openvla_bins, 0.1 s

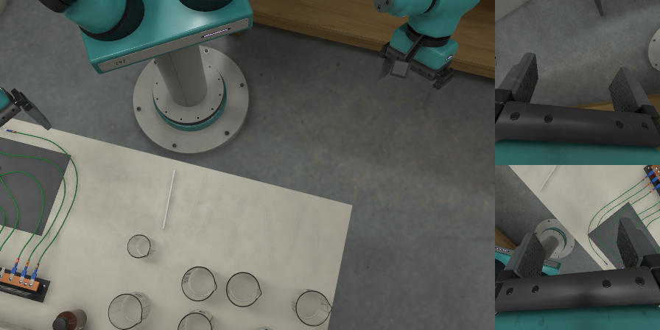R -384 -41 701, 30 50 81, -73 67 -15, 94. L 290 -146 770, -3 64 76, -68 -58 46, 94. Camera 1029, 1 -23 -97

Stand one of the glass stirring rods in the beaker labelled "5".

129 127 128 128 128 128 255 129 127 128 128 128 128 233
